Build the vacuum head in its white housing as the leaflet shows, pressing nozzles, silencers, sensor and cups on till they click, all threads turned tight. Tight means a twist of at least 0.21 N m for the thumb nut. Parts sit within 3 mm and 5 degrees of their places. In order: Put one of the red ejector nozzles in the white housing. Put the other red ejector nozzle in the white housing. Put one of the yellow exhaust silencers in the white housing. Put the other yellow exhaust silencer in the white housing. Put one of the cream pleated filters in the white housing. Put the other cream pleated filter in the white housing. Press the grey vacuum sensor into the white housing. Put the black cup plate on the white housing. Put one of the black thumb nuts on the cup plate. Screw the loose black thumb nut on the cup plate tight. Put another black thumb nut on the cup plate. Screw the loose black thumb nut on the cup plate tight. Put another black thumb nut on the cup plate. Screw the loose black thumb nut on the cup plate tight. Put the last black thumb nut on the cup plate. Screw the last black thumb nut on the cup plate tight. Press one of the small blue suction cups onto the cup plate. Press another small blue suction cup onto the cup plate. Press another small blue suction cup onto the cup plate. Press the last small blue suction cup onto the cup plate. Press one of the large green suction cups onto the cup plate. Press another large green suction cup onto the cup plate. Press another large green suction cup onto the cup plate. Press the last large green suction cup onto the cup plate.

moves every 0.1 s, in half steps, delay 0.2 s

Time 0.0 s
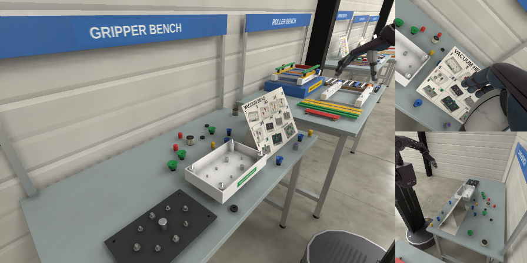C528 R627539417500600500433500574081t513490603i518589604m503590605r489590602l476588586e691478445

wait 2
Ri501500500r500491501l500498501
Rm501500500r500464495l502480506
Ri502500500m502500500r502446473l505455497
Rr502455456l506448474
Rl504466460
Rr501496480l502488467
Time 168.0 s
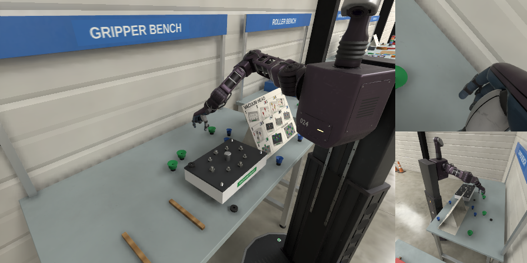C528 R502617487500600500419500559033t512508604i513570606m506537562r492534555l482533550e568542509

R517528606501538501500
R517530606501538501500
R516530604501538499500e501510501
R516530604501538499500
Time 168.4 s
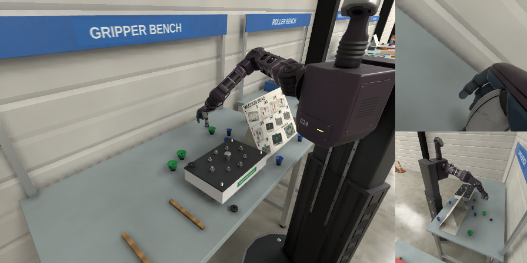C528 R505623512500600500442500581033t512508604i513570606m506537562r492534555l482533550e572540510

R515530603503538500500
R515530603503538500500
R516530604500540500500
R516530604500540500500
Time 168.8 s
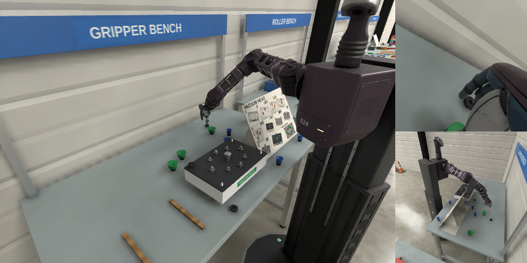C528 R509630534500600500466500594033t512508604i513570606m506537562r492534555l482533550e569543510

R515530600501538499500
R513524586503532500500
R509518564503524500500
R504508534
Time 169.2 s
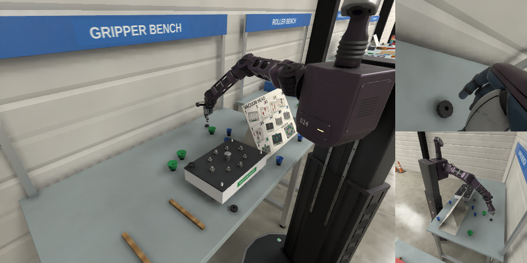C528 R512636555500600499492501600033t512508604i513570606m506537562r492534555l482533550e560548507

R501502510503504500500
hold
hold
R500498494500500500500
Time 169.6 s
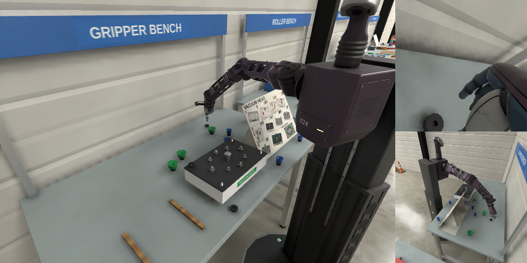C528 R513638560500600500498500600033t512508604i513570606m506537562r492534555l482533550e557551506

hold
R500498497
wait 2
R502526496t500505500i500496500
R503552494
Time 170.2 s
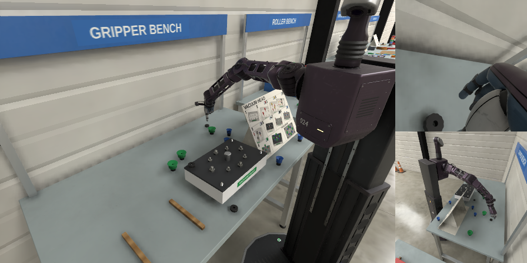C528 R513638560500600500498500600033t512508604i513570606m506537562r492534555l482533550e557551506

R502560496t500505500i500496500
R502550496t500504500i500495500
R502534496t500504500i500495500
R502518496t500504500i500494500
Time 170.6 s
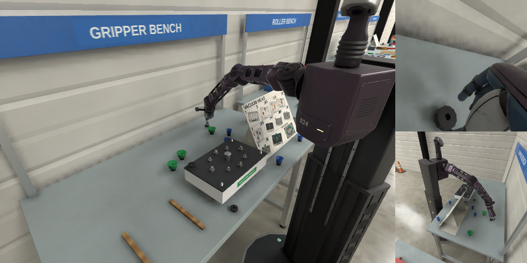C528 R513649560500600500498500600025t512514604i513566606m506537562r492534555l482533550e551559502

Rt500504500i500494500
Rt500504500i500494500
Rt500504500i500494500
Rt500499500i500498499
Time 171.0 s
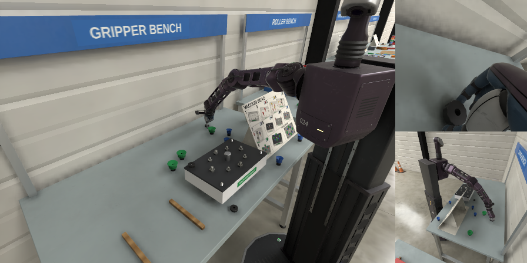C528 R513652560500600500498500600017t513518605i513558606m506537562r492534555l482533550e549562501

Rt500504499i500494498m500500499
Rt501509498i501490497m500500497r500500498l500500498
Rt501514497i501488497
Ri502489497m500500497r500500497
Rt500509498i501493498m500500497l501500498
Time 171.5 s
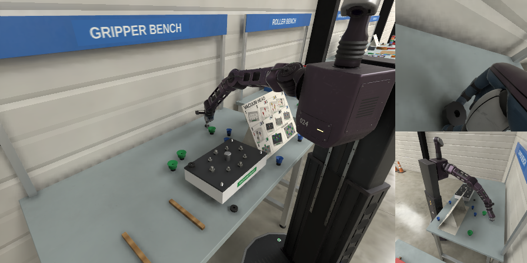C528 R513652560500600500498500600016t512518604i512556605m506537561r492534555l482533549e549561501

R500496494t500505499i501496499r500500498
Rm500500497r500500498l500500498
R502496493i501495499r500500498
Rr500501498l500501499
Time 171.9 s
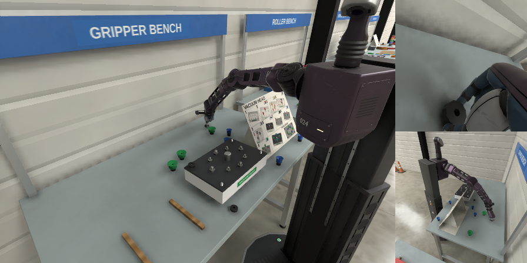C528 R513651559500600500498500600015t512519604i513557605m506537558r492534552l483533547e549561501

hold
hold
R500474497
R500446497
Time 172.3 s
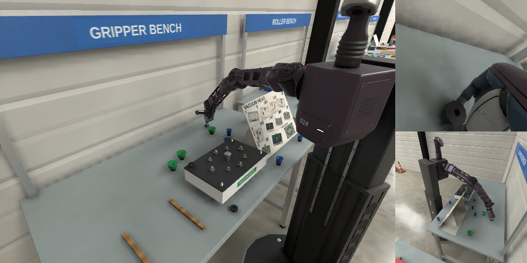C528 R513651559500600500498500600016t512519604i513557605m506537556r492534550l482534545e549561501

R503418497
R504402496t501506499i500494499
R502394496t501507499i501493499
R500392497t501508498i501491498m500501499r500501499l500500499e564462523
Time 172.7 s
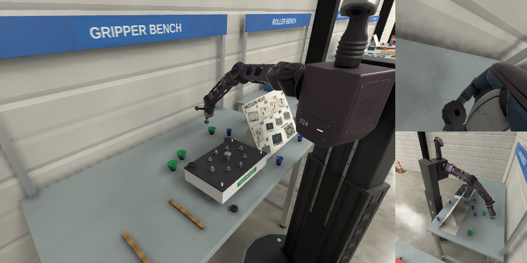C528 R512642559500600500498500600016t512519604i513557605m506537556r492535550l482534545e555553505

R500394497t501510498i501490498m500501498r500501498
R500398497t501511498i501489497l500500498
R500412497t501512498i502488497m500500498r499501498
R500432497l500501499
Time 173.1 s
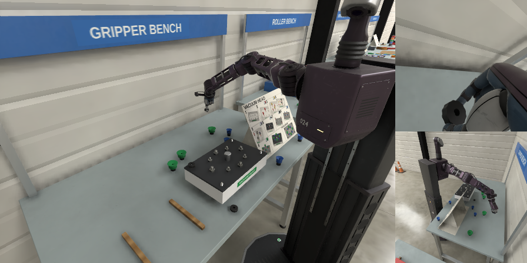C528 R513620559500600500498500600015t513519604i513557605m506538555r492535549l482534545e568544510

R499462496
Rt501509498i501490497
Rt500506499i500494499
Rt500504499i500495499m500500501r500499501l500499501
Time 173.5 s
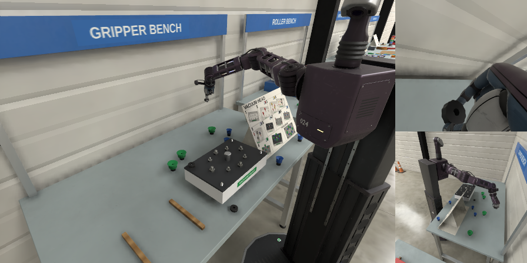C528 R513606559500600500498500600015t513520604i513556605m506538553r491536547l482535543e574540510

Rm500500502
R500498497m500500503r500499502
Rl501500501
R499500499
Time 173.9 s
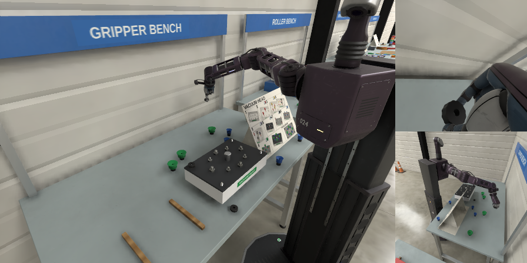C528 R513606559500600500498500600016t512519604i512557605m506537554r491535549l481534544e574540510

hold
hold
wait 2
B502503499
B505509498
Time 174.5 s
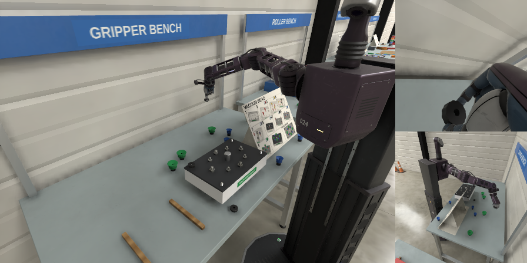C528 R513606559500600500498500600016t512519604i512557605m506537556r491535550l482534545e574540510

B508516496
B511523494
B515529492
B518534491
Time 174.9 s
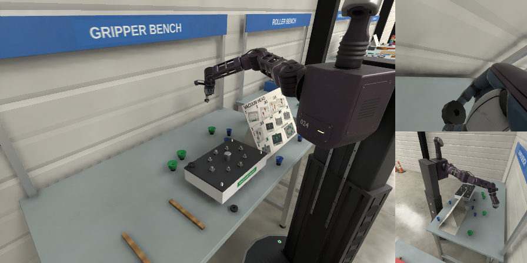C528 R513606556500600500499500600016t512519604i512557605m506537556r491535550l482534545e574540507

B521540489
B523545488
B526549487
B528552486
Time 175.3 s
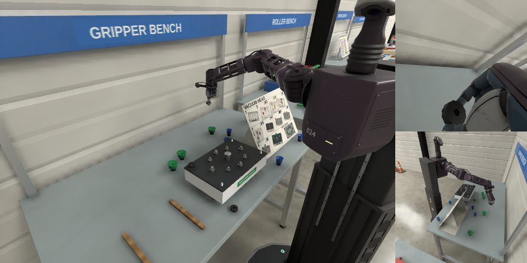C528 R516606540500600500502500600016t512519604i512557605m506537556r491535550l482534545e575540486

B530556485
B530559485
B532562484
B533562483
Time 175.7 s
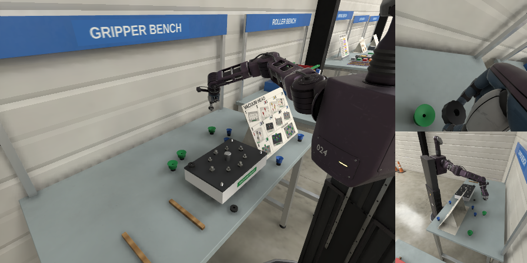C528 R518606521500600500506500600016t512519604i512557605m506537556r491535550l482534545e575540468

B533562483
B533563483
B533562483
B532561484
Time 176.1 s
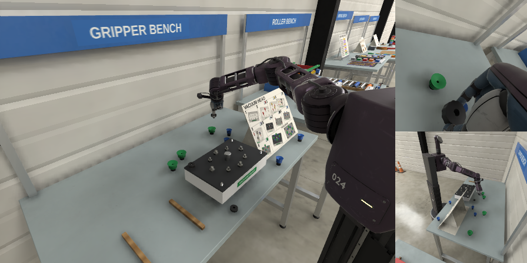C528 R520606495500600500511500599016t512519604i512557605m506537556r491535550l482534545e574540439

B531559485
B530556485
B528552486
B526549487
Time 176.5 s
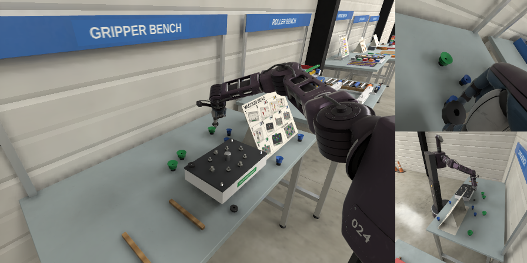C528 R520606469500600500516500599016t512519604i512557605m506537556r491535550l482534545e571540411

B523545488
B520539489
B518534491
Rt499505499i501494499 B515528493
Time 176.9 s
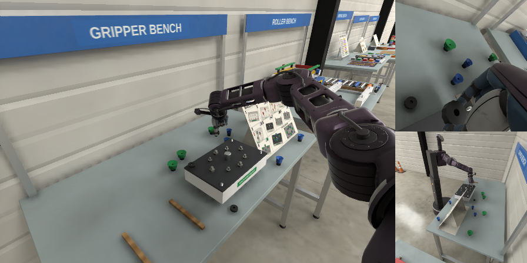C528 R519606449500600500520500598016t512519604i512557605m506537556r491535550l482534545e568540388

B512523494
B508517495
B505510497
hold
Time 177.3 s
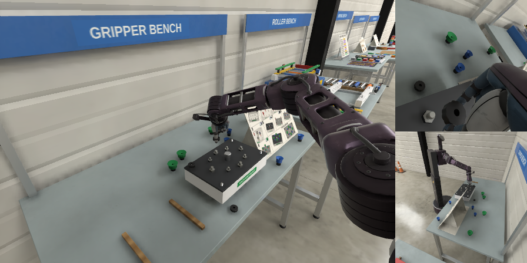C528 R518606437500600500522500597016t512519604i512557606m506537556r491535550l482534545e566540375

hold
hold
hold
hold
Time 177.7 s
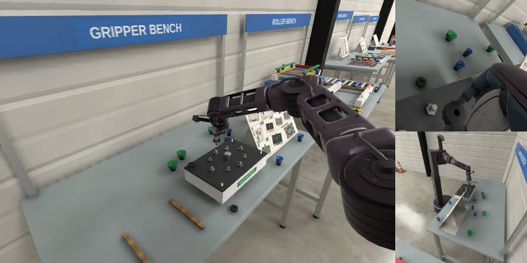C528 R518606435500600500523500597016t511518604i512557606m506537556r491535550l482534545e566540372

hold
hold
R503500499
R528502502
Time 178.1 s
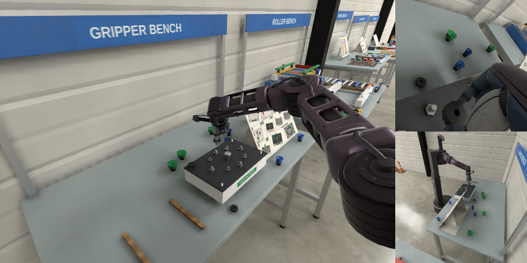C528 R519606434500600500523500597016t511518604i512557606m506537556r491535550l482534545e566540372

R556504506
R586508512t501505499
R604510517e555488489
R613510518e559494487
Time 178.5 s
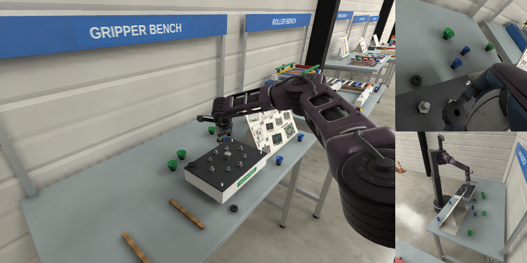C528 R524607435500600500523500597016t511518604i513557606m506537556r491535550l482534545e569538372

R614512516t501506499
R613512515i501495499
R608510515t501507499i501494498
R592508513t501508499i501492498m500500499e537510488
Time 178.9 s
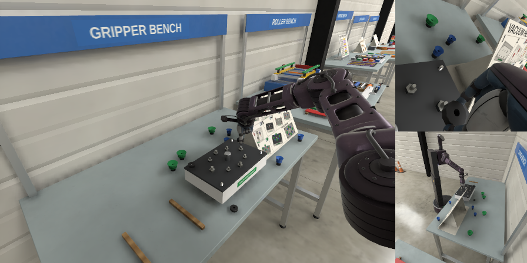C528 R547609439500600500523500597016t512518604i513556606m506537556r491535550l482534545e581536369

R573506510t501509499i501491498r500501499l500500499e530516491
R540504505t501510498i501490497m500500498r500501498
Rt501509498i501491498
R499498497t501505499i501495499
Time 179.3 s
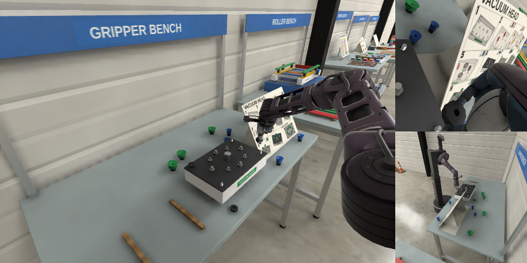C528 R566612443500600500523500597015t512519604i513556605m506537555r491535549l482534545e590536366

Ri501496499m500500501r500500501
Rr500499501l500500501
R496510495
R495532489
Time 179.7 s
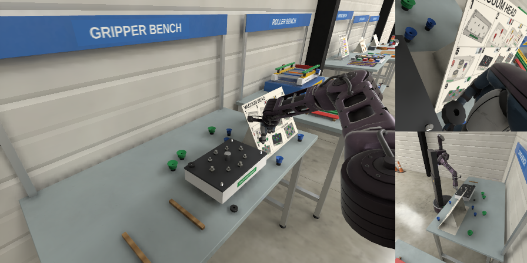C528 R568612443500600500523500597016t512519604i513556605m506537554r491536548l482534544e591537365

R493544488
R496542492
R498532496m500500501r500500501l501500501
R498522496
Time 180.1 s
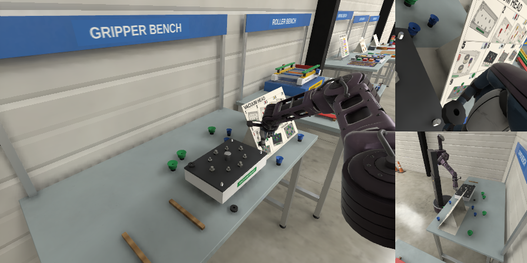C528 R568617442500600500523500597016t512519604i513557605m506537555r491535549l482534545e590539366

R499514497
R499512497
R498508496
hold
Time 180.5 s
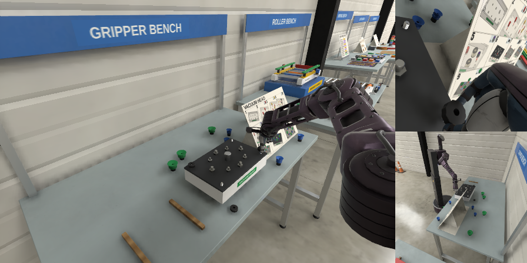C528 R568623442500600500523500597016t512519604i513557605m506537556r491535550l482534545e588542367

hold
hold
hold
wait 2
R495498497
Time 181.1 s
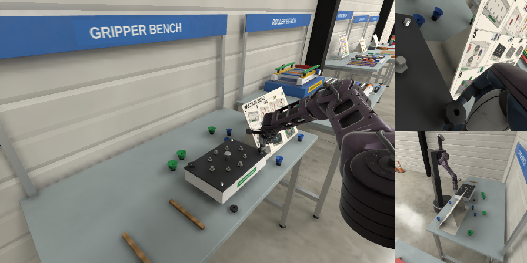C528 R568624442500600500523500597016t512519604i513557605m506537556r491535550l482534545e587543367

hold
hold
Rt502506499i501493499
Rt502507499i501492498m500500499r500500499l500500499
Rt501504499i500496499
